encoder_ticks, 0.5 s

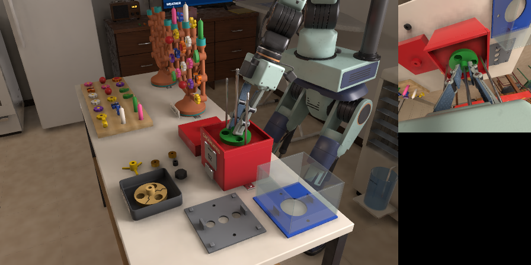R joints -40 27 -16 114 -22 20 56, 539 180 148, 42 -6 -90, 16 99 1, 21. Torso joints 309. Base. Camera 1033 771 578, -46 -73 -51, -84 55 -3
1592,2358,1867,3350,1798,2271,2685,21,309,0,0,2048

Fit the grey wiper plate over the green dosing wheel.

1594,2356,1868,3350,1799,2273,2683,40,309,0,0,2048
